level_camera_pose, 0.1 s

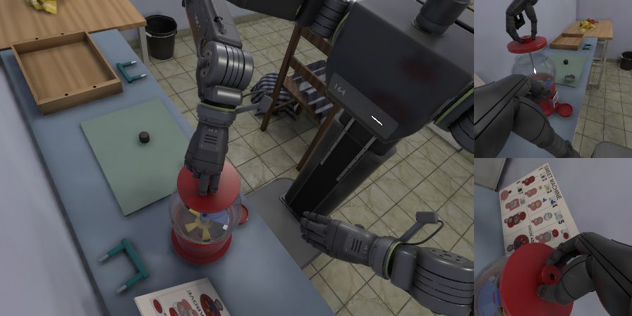R 21 445 267, 0 100 0, -15 0 -99, 26, tips 12 19 105, 20 56 105, 5 58 105, -9 36 47, -18 35 43. L 266 487 212, 12 82 56, 98 0 -22, 81, tips 13 10 103, 18 -89 104, 3 -90 105, -11 -90 102, -24 -88 86. Base. Camera 1528, 13 80 58, 99 -16 0
R505611317500600500485500401026t500500500i500500500m500500500r500500500l500500500 L566622303512582556598500478081t500500500i500500500m500500500r500500500l500500500 B500500500

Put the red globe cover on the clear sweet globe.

R506613317499600500485500401011t501522494i499489497m500489496l500499501
